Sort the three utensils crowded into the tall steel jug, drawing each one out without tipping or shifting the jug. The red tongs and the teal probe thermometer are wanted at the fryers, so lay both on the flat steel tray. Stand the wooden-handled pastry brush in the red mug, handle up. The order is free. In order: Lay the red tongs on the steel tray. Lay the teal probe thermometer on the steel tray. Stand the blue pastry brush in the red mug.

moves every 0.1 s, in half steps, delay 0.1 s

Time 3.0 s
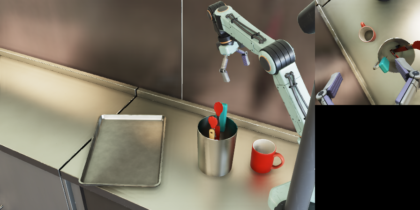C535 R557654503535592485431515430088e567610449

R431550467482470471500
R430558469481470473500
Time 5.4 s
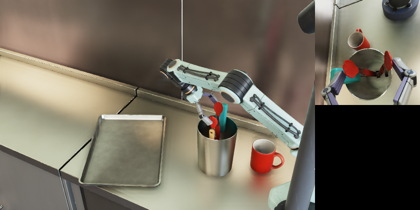C535 R540680490567573485463515408072e545627445

R500502500500500500460
R500502500500500500490
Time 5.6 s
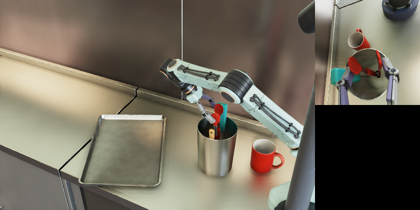C535 R540680490567573485463515408048e545627445

R500502500500500500463
hold
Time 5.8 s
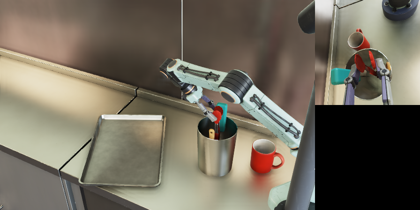C535 R540680490567573485463515408019e545627445

hold
hold
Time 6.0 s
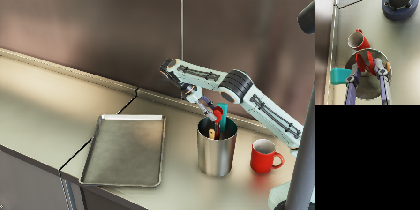C535 R540680490567573485463515408024e545627445

hold
hold
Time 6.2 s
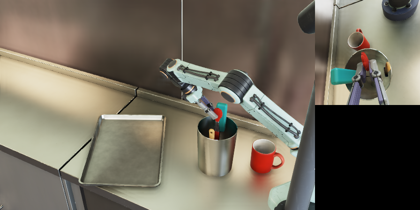C535 R540680490567573485463515408007e545627445

hold
R505484499501498505500
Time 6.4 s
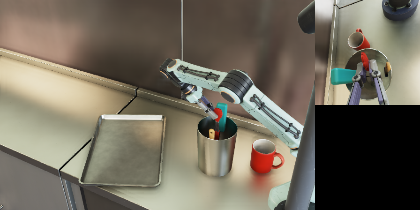C535 R540680490567573485463515408006e545627445

R514464496504498509500
R524432491507498516500
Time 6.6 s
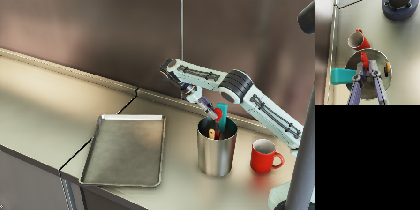C535 R540680490567573485463515408006e545626444

R530408487509496521500
R537386484510496527500
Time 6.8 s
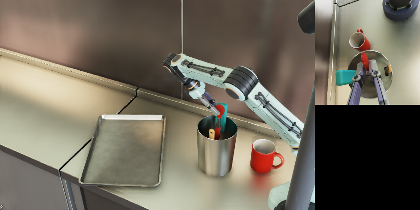C535 R542675490563577487463515408006e548622442

R542376483511496529500
R545372482511496529500
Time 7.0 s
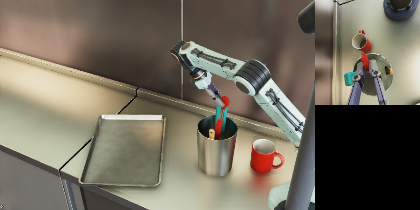C535 R545665488557582491464515408006e554615437

R545374482512496528500
R542376483512496528500
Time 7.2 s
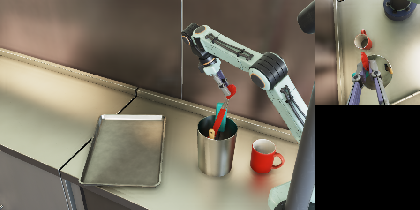C535 R549653487549587494463515408007e562609433

R539384484512496528500
R532406488510496522500
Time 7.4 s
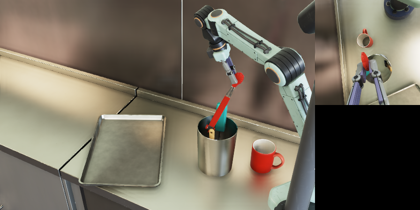C535 R552645486543590497463515408007e569604429

R524432491507496516500
R514462496
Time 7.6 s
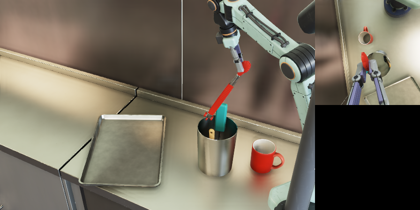C535 R556633484533594502463515408007e575602428

hold
hold
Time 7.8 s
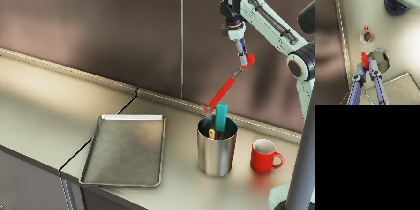C535 R558628483530595504464515408006e578601427

hold
hold
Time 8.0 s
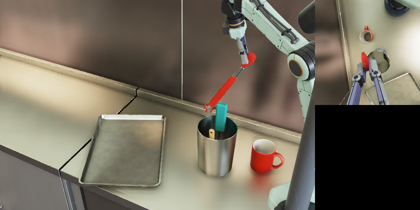C535 R558628483530595504464515408006e578601427

hold
R487514499504502505500
R471530502507506508500
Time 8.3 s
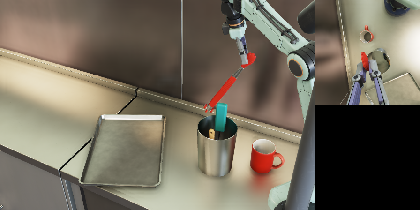C535 R558628483530595504464515408006e578601427

R450554503510510515500
R432572507514514520500
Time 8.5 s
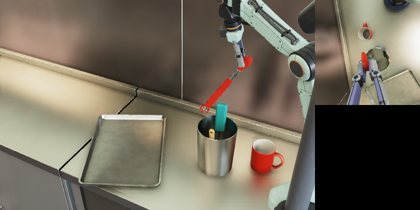C535 R555631484527596506461516409006e578601427

R419586509517516523500
R412592509520518525500
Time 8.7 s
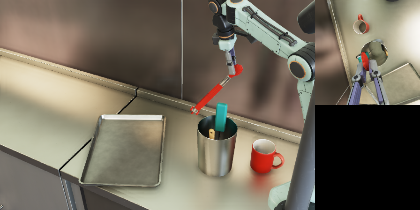C535 R548638484522597509456518412006e578601426

R410596508519518527500
R410596508519518527500
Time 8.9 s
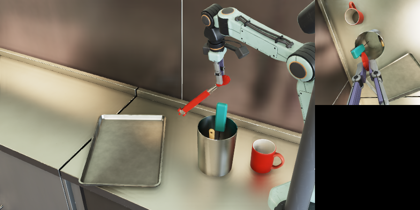C535 R543645485517598512451519415006e577601427

R410596508519518527500
R409596510520518525500
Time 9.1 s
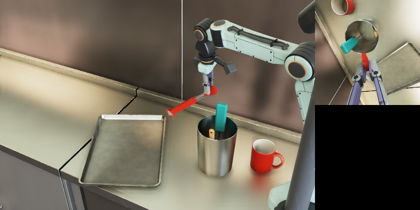C535 R533656486508598519444520420006e577601428

R407596509520518525500
R407596509519516527500
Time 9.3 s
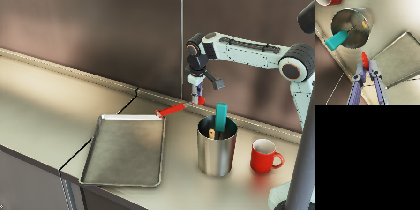C535 R524664487502597525438520425006e574602429

R408596507519516527500
R410596508519518527500
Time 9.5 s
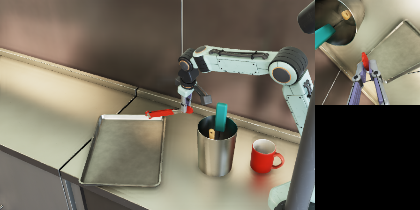C535 R518671487497596529434520428006e569605429

R409596510519518527500
R409596510521518528500
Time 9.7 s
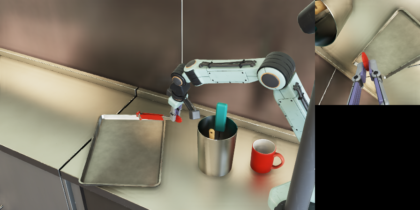C535 R508682488490592537427518434006e563608430

R407596509521518528500
R407596509522518526500
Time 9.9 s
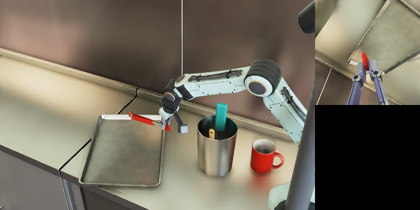C535 R502688489486590541423516438006e556612430

R407598509520518525500
R407598509519516527500
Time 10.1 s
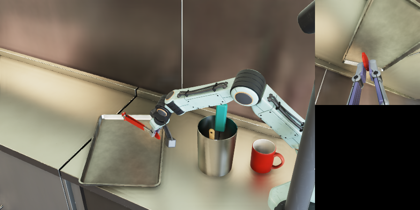C535 R492699490480584550417513445006e549618430

R410598508519516527500
R410596508519516527500
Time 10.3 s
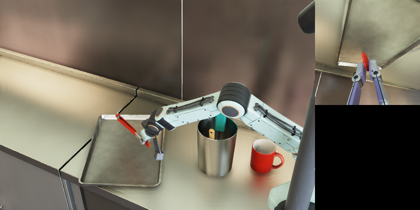C535 R485706491478581554414511449006e541627430

R420592507518516524500
R432586507516514521500
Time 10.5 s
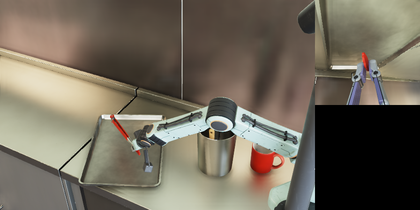C535 R476717492474574561411505456006e535636430

R451578504510508515500
R468570503507504508500
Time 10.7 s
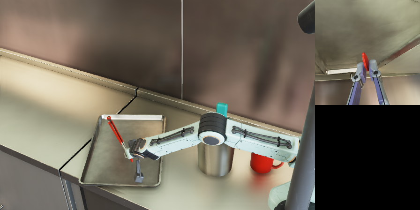C535 R471723492473571565409503459006e531647430

R485558503504502505500
R495548501
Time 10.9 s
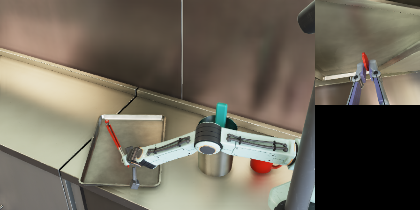C535 R467731492471568567408500460006e528655431

R500528500
R500514500
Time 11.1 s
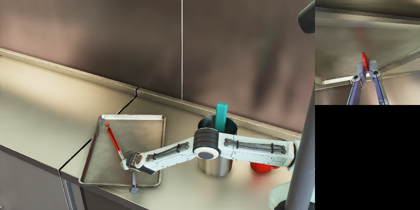C535 R467735492471568568408500461006e528660431

hold
hold
R501506498
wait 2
R501506498500500500540
R501506498500500500540
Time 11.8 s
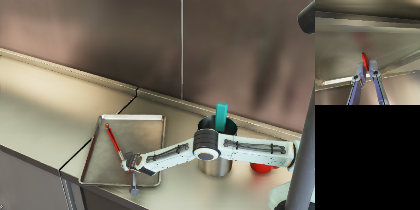C535 R467735493471567568408500461006e527661431

R501506498500500500540
R501506498500500500540
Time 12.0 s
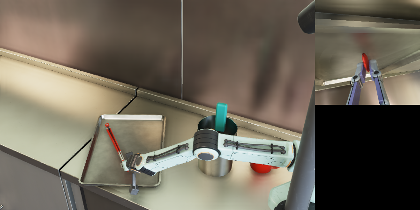C535 R467735492471567568408500461008e527661431

R498504499498500499540
R500500500500500500540
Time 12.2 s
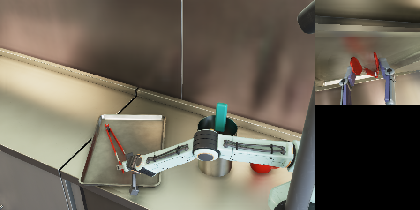C535 R467736492471567568408500461051e527661431

R500498500500498500524
hold
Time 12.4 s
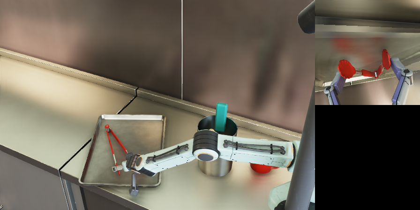C535 R467736492471568568408500461075e527661431

hold
hold
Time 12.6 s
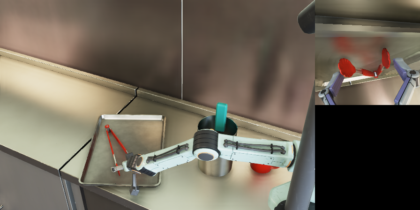C535 R467736492471567568408500461084e527661431

R501482498
R502462497500502500500
R511434497500504500500
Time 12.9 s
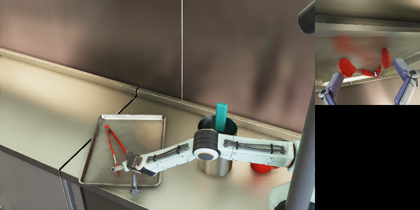C535 R467736492471567568408500461084e528660431

R524416498500508500500
R552408502500514500500
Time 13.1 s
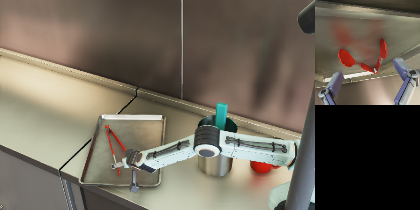C535 R468730492471567568408500461084e528656430

R578410505500522500468e534404478
R596414509500528500500
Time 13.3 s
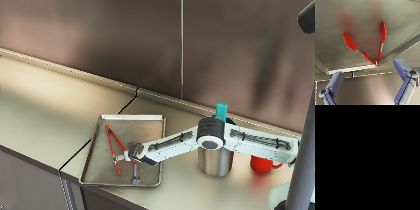C535 R471722492473567569407499464084e530648429

R602418510501530498500
R604420511501530498500
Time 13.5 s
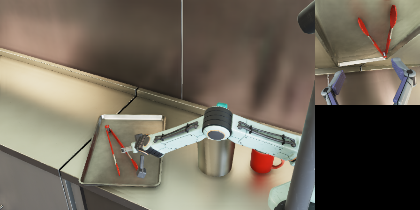C535 R477716492477567570405499470079e534639427

R606424512500530500500
R610428513502532501500
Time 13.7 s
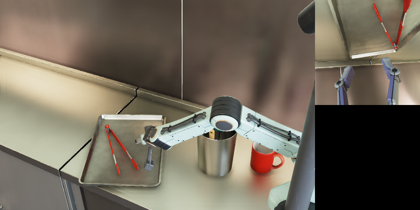C535 R486708493484567572402500479052e538631426

R615436513502534501500
R618442512502534501500
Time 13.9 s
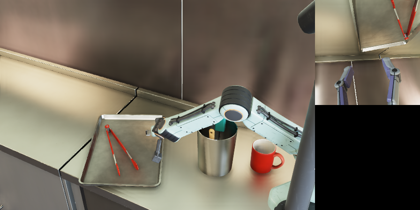C535 R498700495492567574401499490052e543624426

R621450514500536500500
R624458514500536500500
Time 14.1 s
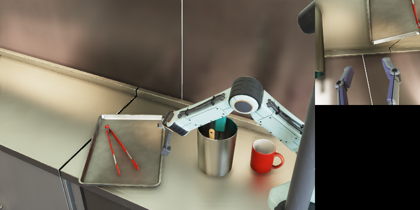C535 R506696495498567574400499498052e548618425

R625466515501536498500
R622472513501536498500
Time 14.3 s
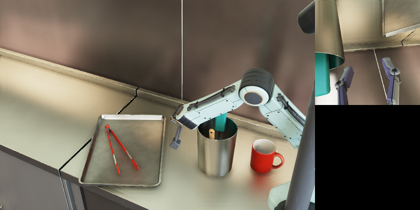C535 R520690497507567574401499511052e553614426

R616478511501534498500
R593482507500528500500
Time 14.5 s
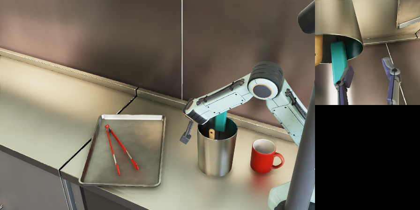C535 R531688498516567573402499522052e558611426

R568488507500520500500e523486500
R537494503
